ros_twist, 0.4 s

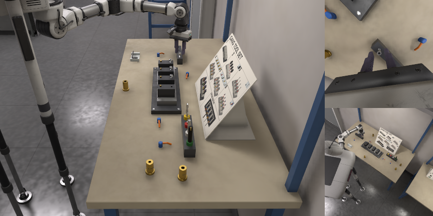R 866 -60 930, 0 0 -100, -56 83 0, 31. Base. Camera 122 -1378 1610, 35 74 -57, 90 -44 0

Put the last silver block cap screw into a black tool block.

twist: {linear: {x: 0.001, y: -0.001, z: -0.002}, angular: {x: 0.00, y: 0.00, z: 0.00}}
gripper: {position: 0.000}
cmd_vel: {linear: {x: 0.000, y: 0.000}, angular: {z: 0.000}}
